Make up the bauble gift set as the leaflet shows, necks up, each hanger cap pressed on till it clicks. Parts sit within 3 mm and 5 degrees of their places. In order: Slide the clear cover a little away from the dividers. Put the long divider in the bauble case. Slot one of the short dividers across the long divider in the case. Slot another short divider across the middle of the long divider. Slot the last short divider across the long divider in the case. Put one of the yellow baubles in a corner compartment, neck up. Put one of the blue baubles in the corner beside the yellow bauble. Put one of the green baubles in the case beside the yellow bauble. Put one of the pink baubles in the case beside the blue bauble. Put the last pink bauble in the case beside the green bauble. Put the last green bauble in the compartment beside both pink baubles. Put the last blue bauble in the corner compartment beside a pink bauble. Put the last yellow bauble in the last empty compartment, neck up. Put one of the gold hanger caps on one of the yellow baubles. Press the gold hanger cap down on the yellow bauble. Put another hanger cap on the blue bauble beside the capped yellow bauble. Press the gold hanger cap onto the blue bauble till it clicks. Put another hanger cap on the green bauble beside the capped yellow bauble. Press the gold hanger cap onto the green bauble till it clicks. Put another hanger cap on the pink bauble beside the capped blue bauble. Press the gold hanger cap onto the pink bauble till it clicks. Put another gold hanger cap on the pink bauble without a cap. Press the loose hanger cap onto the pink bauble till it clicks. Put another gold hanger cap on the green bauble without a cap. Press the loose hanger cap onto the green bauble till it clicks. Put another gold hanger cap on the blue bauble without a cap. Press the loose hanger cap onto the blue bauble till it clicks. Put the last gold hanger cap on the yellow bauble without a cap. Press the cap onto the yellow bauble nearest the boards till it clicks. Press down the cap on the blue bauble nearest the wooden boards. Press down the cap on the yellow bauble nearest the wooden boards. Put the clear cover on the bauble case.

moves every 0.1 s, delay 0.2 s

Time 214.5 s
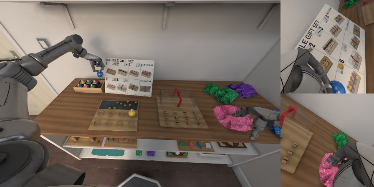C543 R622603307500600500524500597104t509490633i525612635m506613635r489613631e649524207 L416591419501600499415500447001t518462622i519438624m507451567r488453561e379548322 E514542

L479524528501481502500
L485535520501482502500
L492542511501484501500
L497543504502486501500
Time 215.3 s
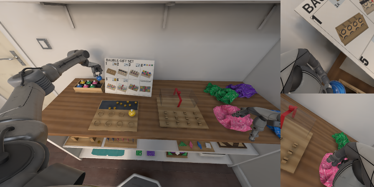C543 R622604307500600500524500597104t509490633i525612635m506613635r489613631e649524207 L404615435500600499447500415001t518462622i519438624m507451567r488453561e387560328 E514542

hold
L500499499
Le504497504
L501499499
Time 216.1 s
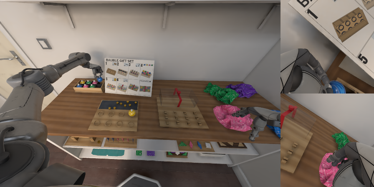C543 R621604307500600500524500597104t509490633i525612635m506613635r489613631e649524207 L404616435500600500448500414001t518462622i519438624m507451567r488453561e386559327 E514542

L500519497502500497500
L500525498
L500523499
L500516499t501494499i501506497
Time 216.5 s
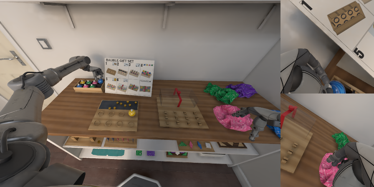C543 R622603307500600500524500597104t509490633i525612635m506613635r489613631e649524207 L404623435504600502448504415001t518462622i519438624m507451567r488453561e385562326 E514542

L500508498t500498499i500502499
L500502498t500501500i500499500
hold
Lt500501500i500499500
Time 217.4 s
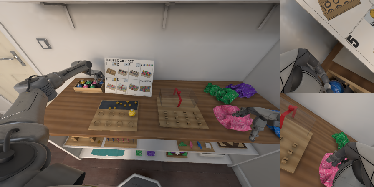C543 R621604307500600500524500597104t509490633i525612635m506613635r489613631e649524207 L404629435504600502448504415006t517465622i519434624m507451568r488453561e387566327 E514542

L500490499t500501500m499500507r501502507
L500480499500502500500t500499500m499500506
L501466499500506500500t500499500m500500505r500500503
L500454498500509500500t500499500
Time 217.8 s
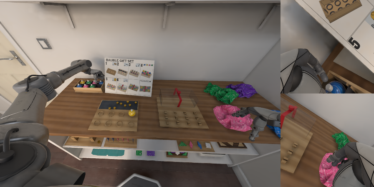C543 R621604307500600500524500597104t509490633i525612635m506613635r489613631e649524207 L404626435504600502447504415013t516470622i518429624m507453577r490456570e386565327 E514542

L500447498500511500500m500500502
L501445498500512500500e514474512
L506445494500513500500e512471511
L511448488500515501500
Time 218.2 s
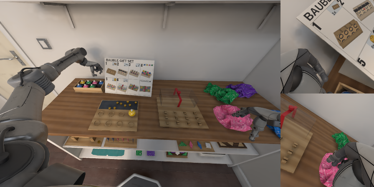C543 R622604307500600500524500597104t509490633i525612635m506613635r489613631e649524207 L404605435504600502435504424012t516470622i518429624m507453580r489456571e388555329 E514542

L520460477499517501500
L529474467499517501500
L534492462500516500500
L535505460499514500500
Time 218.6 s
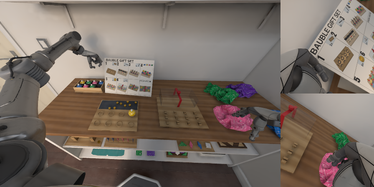C543 R621603307500600500524500597104t509490633i525612635m506613635r489613631e649524207 L411589428503600502421503439012t516470622i518429624m507453580r489456571e387548329 E514542

L536513460499513500500
L537515460499513499500e486503486
L537515460499512499500
L537515460499512500500
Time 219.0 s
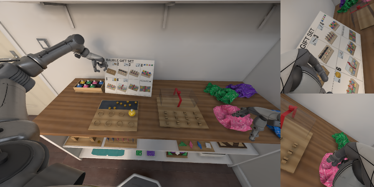C543 R622603307500600500524500597104t509490633i525612635m506613635r489613631e649524207 L426591412501600502410502457012t516470622i518429624m507453580r489456571e378549320 E514542

L537516459499512500500
L536515460499512499500
L536515460499512499500
L537515460499512499500e500505501
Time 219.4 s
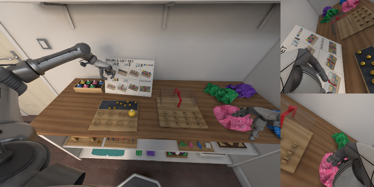C543 R621604307500600500524500597104t509490633i525612635m506613635r489613631e649524207 L442598395501600501404501474012t516470622i518429624m507453580r489456571e373550316 E514542

L537515460499512500500
L537515460499512500500
L536515460499512500500
L535515461500512500500
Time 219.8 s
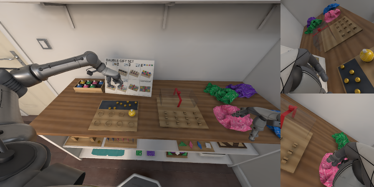C543 R621604308500600500524500597104t509490633i525612635m506613635r489613631e649524207 L459605376501600500400501494012t516470622i518429624m507453580r489456571e372553315 E514542

L536516461500512500500
L535518461499512499500
L532521464499512499500e514516512
L527524469500512500500
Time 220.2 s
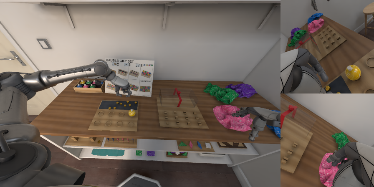C543 R621604308500600500524500597104t509490633i525612635m506613635r489613631e649525208 L473611362500600501400500509012t516470622i518429624m507453580r489456571e375557318 E514542

L518522480500510500500
L509518489500507500500
L502510496
L500503498
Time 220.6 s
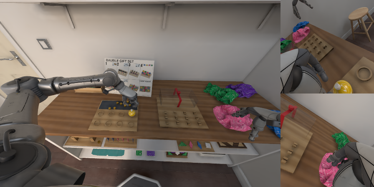C543 R621604308500600500524500597104t509490633i525612635m506613635r489613631e649525208 L483621351499600500403500525012t516470622i518429624m507453580r489456571e381564323 E514542

hold
hold
L500504496
L501510494500500499500t500498500i500502500
L500513495t501495500i501506500
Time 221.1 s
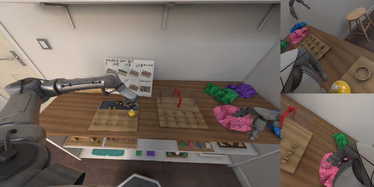C543 R621604308500600500524500597104t509490633i525612635m506613635r489613631e649524208 L484623351500600500404500527012t516470622i518429624m507453580r489456571e382566323 E514542

L499513497
Lt501495500i501506500
L500502499t501495500i501506500
Lt501495500i501506500
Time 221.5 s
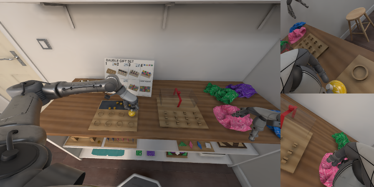C543 R621604308500600500524500597104t509490633i525612635m506613635r489613631e649525208 L484629349500600500404500527006t517465622i519434624m507453580r489456571e381569322 E514542

Lt500501500i500506499
L499498499t500498499i500503498
L498491500500499500500t500495498i500505497m500500498r500500499
L496483502500497500500t501490497i501506496m500500496r500500497
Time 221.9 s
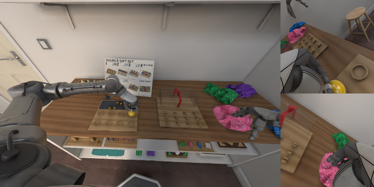C543 R621604308500600500524500597104t509490633i525612635m506613635r489613631e649525208 L484629349501600500404500527002t517463623i519437625m507453580r489456571e381569322 E514542

L486476511500492500500t501491497i501507496
L474475522500487500500t501492498m500500497r500500497
L465480530499485500500t500492498m500500497r500500497
L460488534499485500500t500492498m500500497r500500497
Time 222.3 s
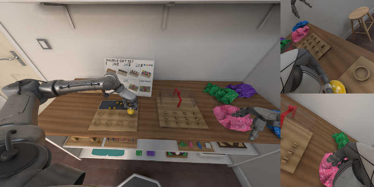C543 R621604308500600500524500597104t509490633i525612635m506613635r489613631e649524207 L482623351500600500402500521000t518462622i519438624m507453577r489456568e379565321 E514542

L458494536500486500500t500493498m500500497r500500497e485485486
L457497536501487500500t500493498m500500497r500499497
L458496535500487500500
L458496535500487501500t500493498m500500497r500499497
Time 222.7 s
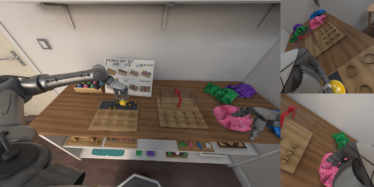C543 R621604308500600500524500597104t509490633i525612635m506613635r489613631e649524207 L466616365501600499400501499000t518462622i519438624m507453573r489456565e372557314 E514542

L458497535500487501500t500493498m500500497
L458497536501486501500t500493497m500499497r500499498
L458497536501486501500t500493497
L458497535501487501500t500493497m500499499r499498499e501498501
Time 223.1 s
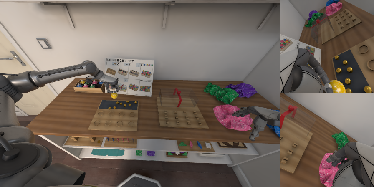C543 R622603308500600500524500597104t509490633i525612635m506613635r489613631e649524207 L447615381501600499402501479000t518462622i519438624m507453570r489455561e369554311 E514542

L459497535500487501500t500493498e504498505
L459497535500487501500t500493498
L459498535501487501500t500493498
L459497535501487501500t500493498
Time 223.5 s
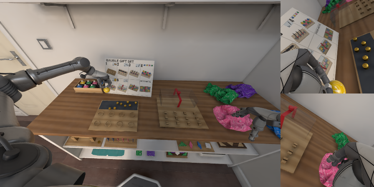C543 R622604308500600500524500597104t509490633i525612635m506613635r489613631e649525208 L429614397501600499408500460001t518462622i519438623m507452568r489453560e369554311 E514542

L460500534501486501500t500493498
L464502532501487501500t500493498
L474505523501489501500t500493497i501507497
L485507514501492501500t500493497
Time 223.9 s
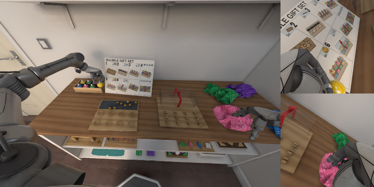C543 R622603307500600500524500597104t509490633i525612635m506613635r489613631e649524207 L411614412501600499418500443001t518462622i519438623m507452568r488453560e373556315 E514542

L493505506501496501500t500493498
Lt500493498
Lt500493498
Lt500493498
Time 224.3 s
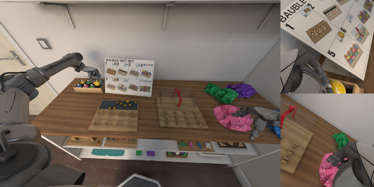C543 R622603307500600500524500597104t509490633i525612635m506613635r489613631e649524207 L403616420501600499425500433001t518462621i519438624m507452568r488453560e376559318 E514542

Lt500493498
Lt500493498
L501499498t500493498
Lt499493498
L501498498t499493498
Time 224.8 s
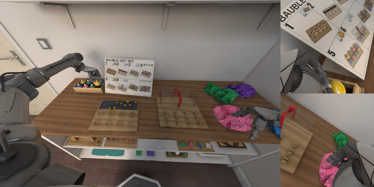C543 R622603307500600500524500597104t509490633i525612635m506613635r489613631e649524207 L403616420500600500426500433001t518462622i519438624m507452568r488453560e376559318 E514542

Lt499493498
Lt499493498
Lt499493498
L500503499501500499500t499493497
L500510500501500497500t499493497
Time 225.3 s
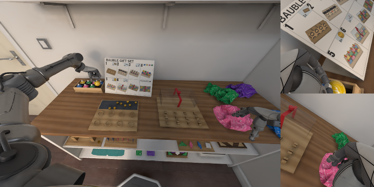C543 R622603307500600500524500597104t509490633i525612635m506613635r489613631e649524207 L403616420500600500426500433001t518462622i519438624m507452568r488453560e376559318 E514542

L500518500501500497500t499493498e504509502
L500524500t499493498
L500523499t499493498
L500518498t499493498
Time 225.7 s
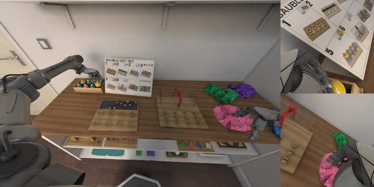C543 R622604307500600500524500597104t509490633i525612635m506613635r489613631e649524207 L404621420503600501426503433001t518462622i519438624m507452568r488453560e376561318 E514542

L500511498t500496499i501504499
L500504499t500501500i500501500
L500501499i500499500
hold
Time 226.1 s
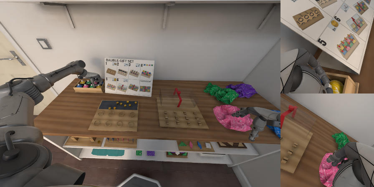C543 R622604307500600500524500597104t509490633i525612635m506613635r489613631e649524207 L404629420504600501426503433001t518462622i519438624m507452568r488453560e377565319 E514542

Lt500501500i500498500
hold
Lt499505500i499494500m500500501
Lt499508501i499492500m500501506r500502505
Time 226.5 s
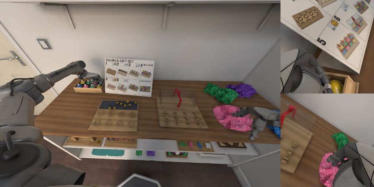C543 R622604308500600500524500597104t509490633i525612635m506613635r489613631e649524207 L403630420503600501426503433003t517464622i519436624m507452568r488453560e377565319 E514542

Lt499508501m500502508r501503507
Lt499505500i499498500m500502508r501503507
L501494499m500500506r500501506
L501487499t500501500i500499500m500499504r500501504
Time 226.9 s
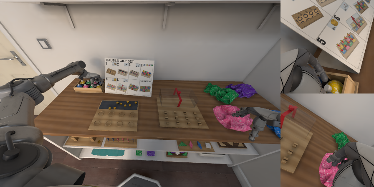C543 R622604307500600500524500597104t509490633i525612635m506613635r489613631e649524207 L403630420503600501426503433014t516471622i518428624m507453574r489456565e377565319 E514542

L507481492t500499500r500500503
L517479482
L527486473500500501500m500500501r500500501
L534497467e484486483
